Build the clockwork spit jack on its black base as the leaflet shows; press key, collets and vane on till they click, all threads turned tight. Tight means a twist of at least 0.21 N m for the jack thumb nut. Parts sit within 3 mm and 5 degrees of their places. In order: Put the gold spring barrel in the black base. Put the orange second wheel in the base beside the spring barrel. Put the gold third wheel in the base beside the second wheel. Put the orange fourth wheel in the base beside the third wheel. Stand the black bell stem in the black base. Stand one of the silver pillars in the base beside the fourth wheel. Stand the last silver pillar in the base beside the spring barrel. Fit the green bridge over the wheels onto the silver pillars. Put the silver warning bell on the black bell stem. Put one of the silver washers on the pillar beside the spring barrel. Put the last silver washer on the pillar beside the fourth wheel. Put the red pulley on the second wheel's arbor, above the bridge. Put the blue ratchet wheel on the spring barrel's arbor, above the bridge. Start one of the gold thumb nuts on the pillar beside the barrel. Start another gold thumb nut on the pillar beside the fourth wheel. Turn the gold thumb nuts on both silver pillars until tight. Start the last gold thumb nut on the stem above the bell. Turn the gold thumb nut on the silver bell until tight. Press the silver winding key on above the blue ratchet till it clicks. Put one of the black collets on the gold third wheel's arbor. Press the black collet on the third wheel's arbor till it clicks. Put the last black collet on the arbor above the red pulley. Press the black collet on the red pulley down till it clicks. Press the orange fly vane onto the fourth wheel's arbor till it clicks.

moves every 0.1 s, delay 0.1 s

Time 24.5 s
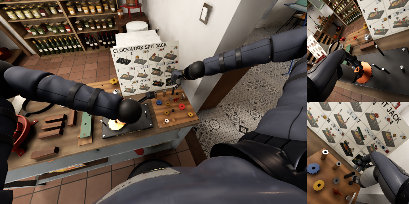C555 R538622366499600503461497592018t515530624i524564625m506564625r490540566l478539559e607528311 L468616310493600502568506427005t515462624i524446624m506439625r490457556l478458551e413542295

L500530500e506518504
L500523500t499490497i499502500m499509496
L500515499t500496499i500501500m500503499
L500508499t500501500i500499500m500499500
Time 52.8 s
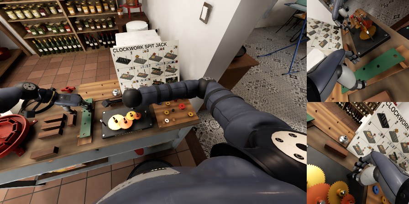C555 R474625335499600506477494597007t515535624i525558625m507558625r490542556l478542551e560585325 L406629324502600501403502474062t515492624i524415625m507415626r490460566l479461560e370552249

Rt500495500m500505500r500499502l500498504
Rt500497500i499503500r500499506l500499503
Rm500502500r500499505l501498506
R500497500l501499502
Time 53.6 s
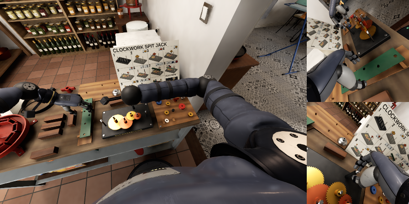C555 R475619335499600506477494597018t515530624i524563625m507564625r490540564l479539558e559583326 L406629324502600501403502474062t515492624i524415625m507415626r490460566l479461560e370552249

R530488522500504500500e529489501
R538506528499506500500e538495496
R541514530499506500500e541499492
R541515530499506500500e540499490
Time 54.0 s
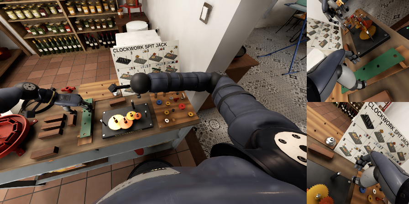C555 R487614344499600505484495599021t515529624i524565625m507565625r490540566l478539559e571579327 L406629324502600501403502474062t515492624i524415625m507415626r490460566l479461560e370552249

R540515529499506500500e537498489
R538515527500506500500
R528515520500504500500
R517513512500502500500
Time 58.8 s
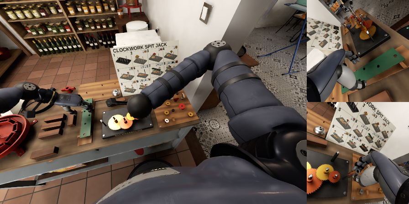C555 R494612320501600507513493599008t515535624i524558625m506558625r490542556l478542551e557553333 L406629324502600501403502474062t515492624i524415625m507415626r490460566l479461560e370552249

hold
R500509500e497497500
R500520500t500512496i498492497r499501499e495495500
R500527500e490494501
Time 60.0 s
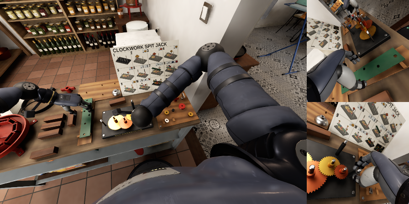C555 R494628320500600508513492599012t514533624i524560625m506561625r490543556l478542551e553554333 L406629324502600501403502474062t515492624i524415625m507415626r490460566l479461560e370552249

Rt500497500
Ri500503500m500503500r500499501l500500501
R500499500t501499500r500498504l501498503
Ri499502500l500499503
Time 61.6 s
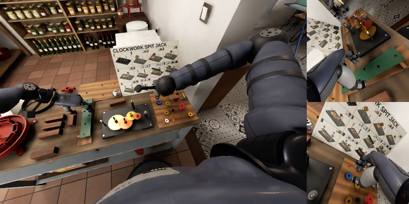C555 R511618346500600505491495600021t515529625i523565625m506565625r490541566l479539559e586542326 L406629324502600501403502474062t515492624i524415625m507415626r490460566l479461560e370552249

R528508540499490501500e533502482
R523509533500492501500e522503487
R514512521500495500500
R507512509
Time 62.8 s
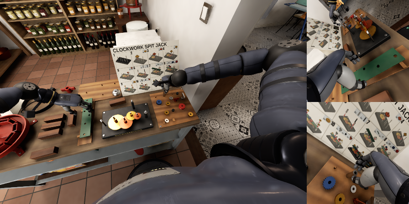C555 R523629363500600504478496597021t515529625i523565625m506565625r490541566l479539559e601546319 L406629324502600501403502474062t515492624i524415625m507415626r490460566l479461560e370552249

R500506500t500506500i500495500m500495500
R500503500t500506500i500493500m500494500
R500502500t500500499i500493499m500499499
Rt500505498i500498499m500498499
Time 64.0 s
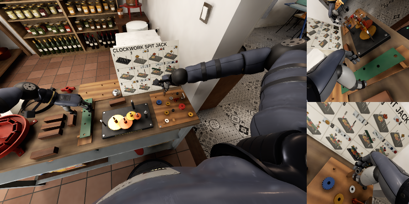C555 R523624363499600504478496597010t515535624i524560626m506560625r490540561l479540555e601546319 L406629324502600501403502474062t515492624i524415625m507415626r490460566l479461560e370552249

R493450495t502515495i498492497m500493497r500501497l500501498e504477494
R486456491500499500500t502516495l500501498e497479498
R473471482500495500500r500501498l500501498e484484506
R462487475500492500500r500501498e476488512
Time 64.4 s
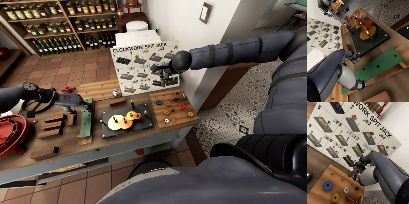C555 R519604360499600505476495597009t515535624i524560625m506559625r490541558l478541552e602536317 L406629324502600501403502474062t515492624i524415625m507415626r490460566l479461560e370552249

R456495471500491500500l500501499e468491516
R455497471499492500500e464493517
R455496471499492500500e461494516
R456497471500492500500e459494514
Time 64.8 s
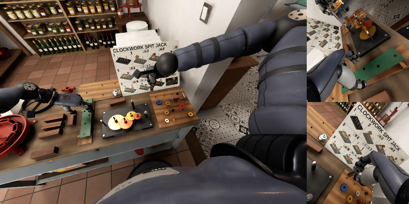C555 R500602348499600504464496593009t515535624i524560625m506559625r490542556l478542551e590532323 L406629324502600501403502474062t515492624i524415625m507415626r490460566l479461560e370552249

R457496471500492500500e458494511
R456496471500492500500e457495509
R456496471500492501500e455496506
R456496470499492501500e455497504
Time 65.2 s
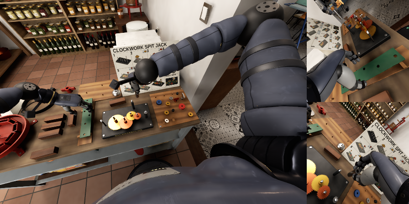C555 R481600336499600504453496588009t515535624i524560625m506559625r490542556l478542551e571529328 L406629324502600501403502474062t515492624i524415625m507415626r490460566l479461560e370552249

R457496470499492500500e456498502
R457496471500492500500e455498499
R457497471500492500500e455499496
R456496471500492501500e455499493
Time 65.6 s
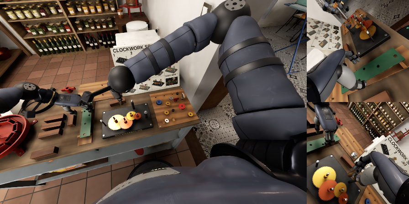C555 R462599323498600503443497582009t515535624i524560625m506559625r490542556l478542551e552528329 L406629324502600501403502474062t515492624i524415625m507415626r490460566l479461560e370552249

R456496471500492501500
R458498473500492501500
R465511477500494500500
R474523482500496500500e471530497
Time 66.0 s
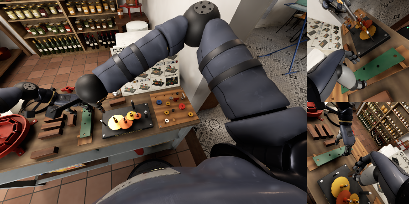C555 R443598312498600503434496575009t515535624i524560625m506559625r490542556l478542551e533528327 L406629324502600501403502474062t515492624i524415625m507415626r490460566l479461560e370552249

R486528490e485541503
R496524497500499501500e497537505
R501514501
hold
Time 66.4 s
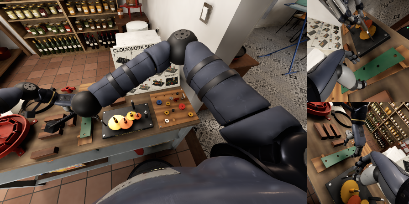C555 R437609308498600502432497573009t515535624i524560625m506559625r490542556l478542551e525542326 L406630324502600501403502474062t515492624i524415625m507415626r490460566l479461560e370552249

hold
hold
R502500500e502504501
R503501499e503510502
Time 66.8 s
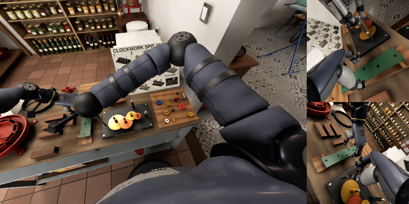C555 R438610308498600503432496573009t515535624i524560625m506559625r490542556l478542551e525544327 L406629324502600501403502474062t515492624i524415625m507415626r490460566l479461560e370552249

R502503499e503512502
R501503499e501513501
R500504500e501510501
R500503500e500504500
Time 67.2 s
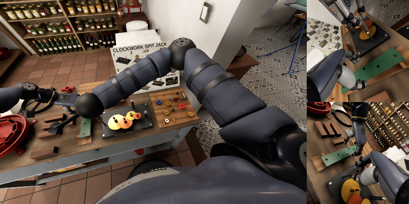C555 R438611308498600503432496573009t515535624i524560625m506559625r490542556l478542551e526549328 L406629324502600501403502474062t515492624i524415625m507415626r490460566l479461560e370552249

R500503499e500501500
hold
R500499500
hold
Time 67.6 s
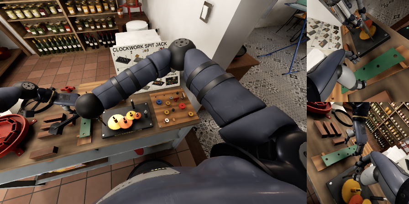C555 R438611308498600503432496573009t515535624i524560625m506559625r490542556l478542551e526549327 L406628324502600501403502474062t515492624i524415625m507415626r490460566l479461560e370551249

R501501500
R500509500e501514500 Le500499500
R500519500e502527500
R500527500
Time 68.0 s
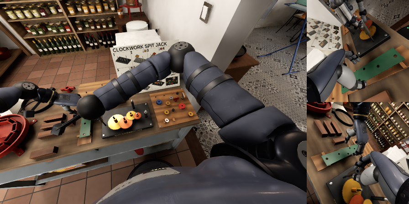C555 R438614308498600503432496573009t515535624i524560625m506559625r490542556l478542551e526551328 L406629324502600501403502474062t515492624i524415625m507415626r490460566l479461560e370552249

R501529500e502528498
R501526499e503531497
R500519500t501512496i499493498m500495498r500501500
R500512500t500504499i500498499m500498499
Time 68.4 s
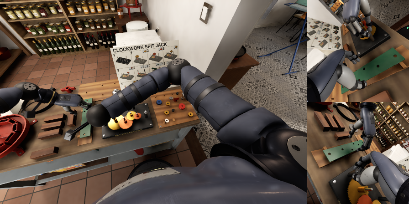C555 R438626308498600502432497573009t515535624i524560625m506560625r490542556l478542551e527565327 L406629324502600501403502474062t515492624i524415625m507415626r490460566l479461560e370552249

R500506500t500499500i500501500m500501500r500499500
Rt500498500i500502500m500502500r500499500
Rt500497500i499504500m500503500
Rt500496500i500504500m500504500
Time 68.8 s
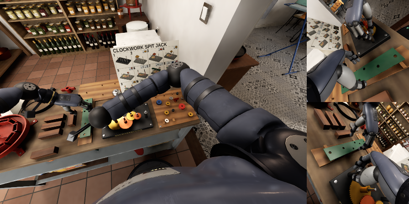C555 R438628308498600503432496573013t515533625i524562626m506561625r490542556l478542551e527567326 L406629324502600501403502474062t515492624i524415625m507415626r490460566l479461560e370552249

Rt500495500i500504500m500505500r500500503l501498502
Ri500502500m500502500r500499504l501497503
Rt500498500r500499508l500499504
Rl500499503 L500502500
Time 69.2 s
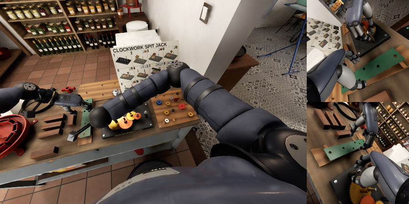C555 R438628308498600503432496573022t515528625i524566625m506566625r490541559l479539553e527567326 L406629324502600501403502474062t515492624i524415625m507415626r490460566l479461560e370552249

Rl500500502 L501510500
Rr500500502l500500502 L502518499
L501520499
Rr500500501l500500502 L500516500t500495500i500505500m500504499
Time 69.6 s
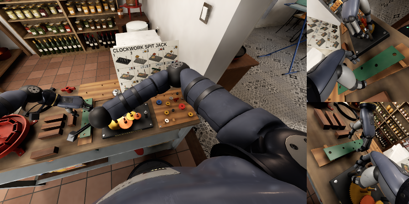C555 R438628308498600503432496573022t515528625i524566625m506565625r490540565l478539556e527567326 L406635323502600500403502474062t515492624i524415625m507415626r490460566l479461560e370554250

L501510500t500494500i500506500m500505499
Rl501500502 L501506500t500494500m500505500
Lt500495500i500505500m500505500
L500501500t500496500i500505500m500504500
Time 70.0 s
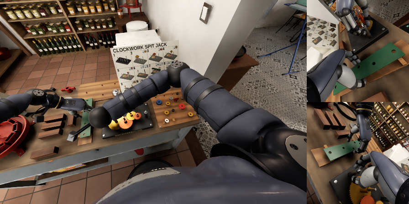C555 R438628308498600503432496573022t515528625i524566625m506565625r490540566l479539558e527567326 L406639323502600500403502474051t515486624i524420625m507420625r490460566l479461560e371556251

Rl500500501 Lt500501500i500500501m500505500
Lt500495500i500502500m500502500
Lt501483497i499507499m499507498r500499498l500499498
Lt502472494i499513498m499511497r500500497l501500497
Lt502471493i499514497m499513496l501499497
Lt502471493i499516497m500515496r500500497l501499497
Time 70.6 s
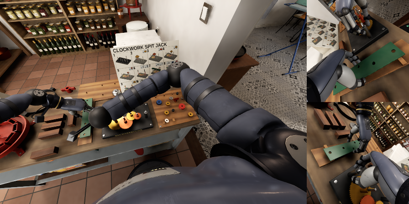C555 R438628308498600503432496573022t515528625i524566625m506565625r490540566l479539559e527567326 L406639323502600501403502474047t515484624i524422625m506422625r490460564l479461557e371557251

R501497500 Lr500500497
R501485500 Ll500500498
R502471500 L500498500r500500497l500500498
R509463502 L500487500
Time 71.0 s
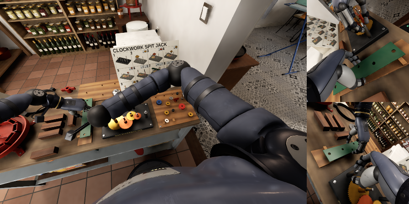C555 R438624308497600503432496573022t515528625i524566625m506565625r490540566l479539559e527566326 L406639323502600501403502474046t515484624i524423625m507423625r490460561l479460555e371557251

R517462505500498500500e518476509 L502473500r500499497l500499498e496485496
R518475505500486500500e528479511 L510461499500501500500
R516490504500474500500 L518457497500504501500
R521498506500469500500 L521468497500513501500r499499499l500499498
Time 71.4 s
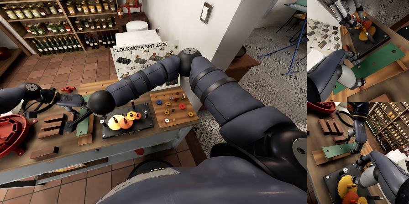C555 R444611309497600502422496563022t515528625i524566625m506565625r490540566l479539559e535557330 L409627323502600500403502476046t515484624i524423625m507423625r491459558l479459552e370551249

R528499508500469500500 L522482497500523500500
R531500510500470500500 L527489496499528499500e510498524
R531500510500470499500 L534488495500529499500r500499499e513493528
R532499509501470499500 L538486494500529500500
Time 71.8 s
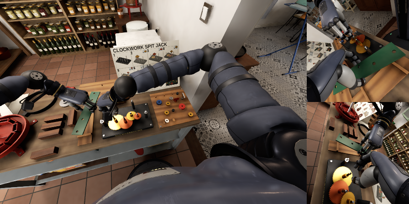C555 R456611313497600502403497522022t515528625i524566625m506565625r490540566l479539560e555554333 L419620321502600500400502509046t515484624i524423625m507423625r490458557l478458551e372549254

R531499509501470500500 L538486493500529500500
R531499509500470500500 L537486494500528500500
R530499510500469500500 L537487494500528500500
R530499510500469500500 L537486494500528500500e523491530
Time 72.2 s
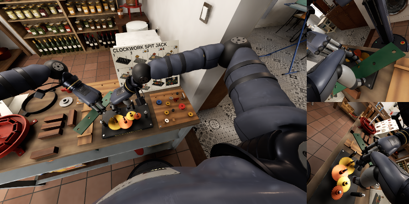C555 R469611317497600501402497478022t515528625i524566625m506565625r490540566l479539560e570550332 L435614318502600499413502550046t515484624i524423625m507423625r490458556l478458551e379546266

R531499509500469499500 L538486494499528500500e527491532
R531499508500469499500 L538486494500529500500e528494530
R531499508501469499500 L536486494500529500500e530493528
R531500509501469499500 L531487494500528500500e531492526
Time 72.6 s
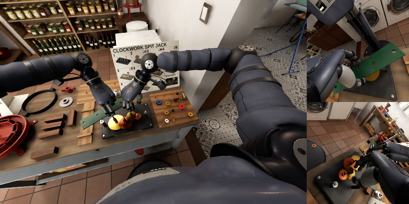C555 R482611320497600500422498437022t515528625i524566625m506565625r490540566l479539560e578555330 L451609316501600499443502582046t515484624i524423625m507423625r490458556l478458551e390544279

R530499509500469499500 L527491495500527500500e529497523
R530499509500469499500 L526502495500521500500t503470492r500499500e526501519
R530500509501469499500 L524513495500513500500e521507515
R530500509501469499500 L514521496500506500500t498470492m500511497e515512511
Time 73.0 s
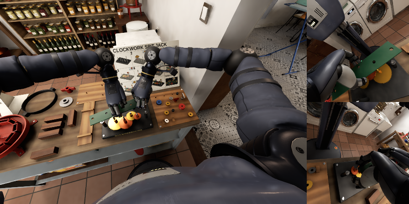C555 R496610324497600499458498409023t515528625i524566625m506567626r490540566l479539560e579557329 L463608314500600498474502597046t520485625i523423625m506425625r490457556l478458551e402542289

R530499510501470499500 L505522498t496470492e505512504
R530499509501470499500 L500517499t500484495i499509498m499510498e502509502
R530499509501469498500 L499507500500500500500t500492499i500508499m499509499
R525500508501475498500 Lt498514508i501496503m500498504r500503510l501503509
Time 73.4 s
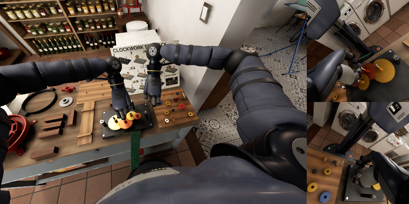C555 R509610328498600499501499400022t515528625i524566625m506565625r490540566l479539560e579556329 L466616313500600498477502597000t517453617i522440622m506439621r490457556l478458551e406546292

R513500504501487499500 Lt498514507i502495503m501498504
Lt498510506i501498503m501499504
Lt500499502m500503501
R500500500500500500500 Li500504500m500505500
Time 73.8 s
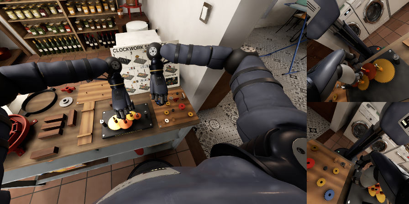C555 R514610329499600499518499402022t515528625i524566625m506565625r490540566l479539560e579556329 L466616313500600498478502597012t515465624i524438626m506439626r490460566l479461559e406547292

Lt500494500i500506500m500506500
Li500504500m500503500
L500495500t500511500i500493500m500491500
L500488500t500521500i500482500m500481500
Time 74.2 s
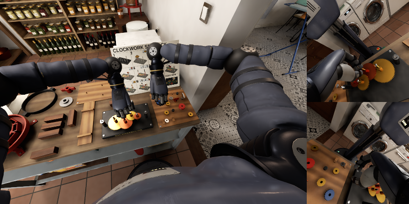C555 R514610329498600499518499402022t515528625i524566625m506565625r490540566l479539560e579556329 L466616313500600498477502597001t515460625i524443626m506444626r490460566l479461560e406547292

L500481500t500529500i500476500m500474500
L500477499t500527500i500475500m500475500
L500482499t500518499
L501492500
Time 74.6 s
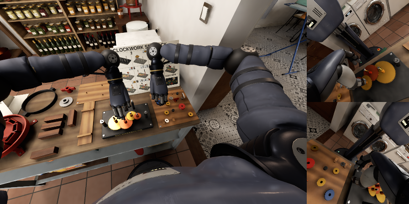C555 R514610329498600499518499402022t515528625i524566625m506565625r490540566l479539560e579556329 L466607313500600498477502597060t515490625i524416626m506415626r490460566l479461560e405543291

hold
L500500500t500501500
hold
B497500500
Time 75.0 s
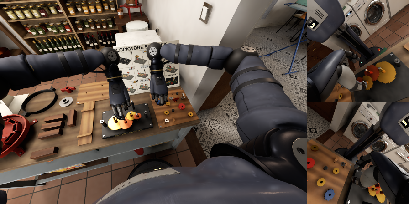C555 R514610329498600499518499402022t515528625i524566625m506565625r490540566l479539560e579556329 L466606313500600498477502597070t515496624i524411626m506411626r490460566l479461560e406543291

B488500500
B476500500
B464500500
B454500501
